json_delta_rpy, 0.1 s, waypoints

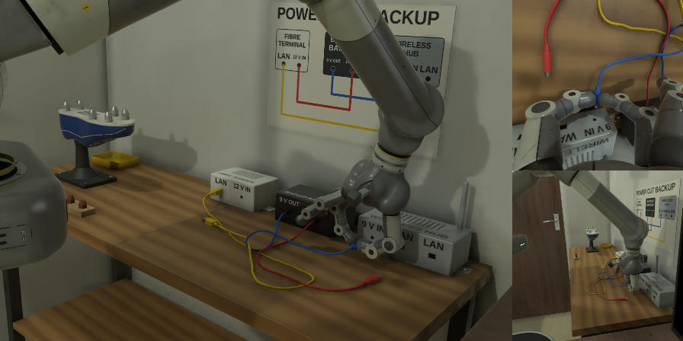R 693 34 32, -5 31 -95, -29 91 31, 3, tips 0 -15 159, 30 106 171, 0 11 161, -30 105 170. Base. Camera 32 -680 437, 51 82 -27, 85 -52 3

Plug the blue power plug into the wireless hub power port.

{"arm": {"position": {"x": 3.4, "y": -1.0, "z": -2.0}, "rotation": {"roll": -0.1, "pitch": -0.3, "yaw": 0.0}, "grip": 0.00, "thumb": {"thumb_x": 0.0, "thumb_y": 16.0, "thumb_z": -11.0}, "index": {"index_x": 0.0, "index_y": -2.0, "index_z": 1.0}, "middle": {"middle_x": 0.0, "middle_y": -25.0, "middle_z": -18.0}, "ring": {"ring_x": 0.0, "ring_y": -2.0, "ring_z": 1.0}}, "base": {"forward": 0.1, "left": 0.0, "turn_left": 0.0}}
